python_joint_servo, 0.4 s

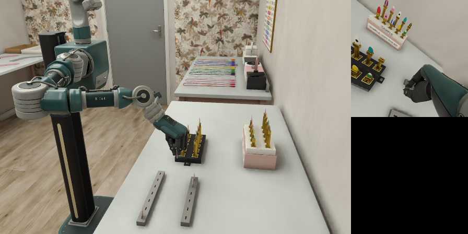R joints 72 82 -77 109 61 -54 41, 534 -377 95, 4 -1 -100, 99 -10 4, 0, tips 15 38 125, 17 51 125, 6 43 71, -10 41 63, -21 39 57. Torso joints 666. Base. Camera 685 -1215 579, -17 91 -39, 98 17 -2
arm.servo_j([1.258, 1.434, -1.346, 1.897, 1.068, -0.944, 0.710])
arm.gripper.move(0.000)
arm.move_thumb(0.015, 0.038, 0.125)
arm.move_index(0.017, 0.051, 0.125)
arm.move_middle(0.006, 0.043, 0.071)
arm.move_ring(-0.010, 0.041, 0.063)
arm.move_little(-0.021, 0.039, 0.057)
torso.move(0.666)
base.move(0.000, 0.000, 0.000)

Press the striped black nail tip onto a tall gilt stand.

arm.servo_j([1.392, 1.194, -1.382, 1.892, 1.001, -1.143, 0.886])
arm.move_thumb(0.015, 0.042, 0.124)
